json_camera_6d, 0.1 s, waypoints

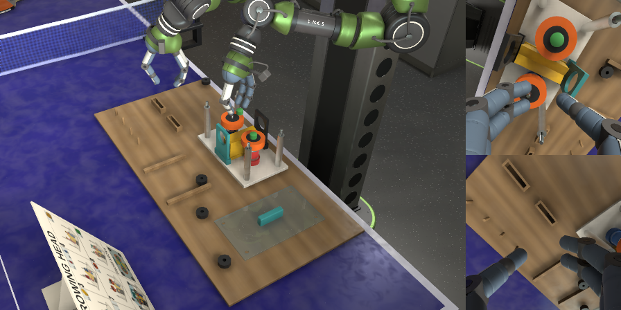R -175 -201 1312, -2 75 66, 100 3 0, 37, tips 0 -27 145, 12 27 146, -12 27 146. L 9 -127 1255, -2 75 67, -59 53 -61, 28, tips 0 23 145, 12 -22 147, -12 -22 147. Base. Camera 901, 2 -75 -66
{"right": {"position": [-0.175, -0.201, 1.312], "rotation": [0.021, -0.657, 0.753, 1.000, 0.032, 0.000], "gripper": 0.037, "thumb": [0.000, -0.027, 0.145], "index": [0.012, 0.027, 0.146], "middle": [-0.012, 0.027, 0.146]}, "left": {"position": [0.009, -0.127, 1.255], "rotation": [0.806, 0.408, -0.428, -0.591, 0.527, -0.611], "gripper": 0.028, "thumb": [0.000, 0.023, 0.145], "index": [0.012, -0.022, 0.147], "middle": [-0.012, -0.022, 0.147]}, "base": [0.000, 0.000, 0.000]}

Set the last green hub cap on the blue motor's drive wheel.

{"right": {"position": [-0.169, -0.199, 1.311], "rotation": [0.030, -0.658, 0.753, 0.999, 0.037, -0.008], "gripper": 0.028, "thumb": [0.000, -0.022, 0.145], "index": [0.012, 0.023, 0.146], "middle": [-0.012, 0.023, 0.146]}, "left": {"position": [0.029, -0.092, 1.209], "rotation": [0.939, 0.241, -0.244, -0.342, 0.613, -0.712], "gripper": 0.029, "thumb": [0.000, 0.024, 0.145], "index": [0.012, -0.022, 0.147], "middle": [-0.012, -0.022, 0.147]}, "base": [0.000, 0.000, 0.000]}
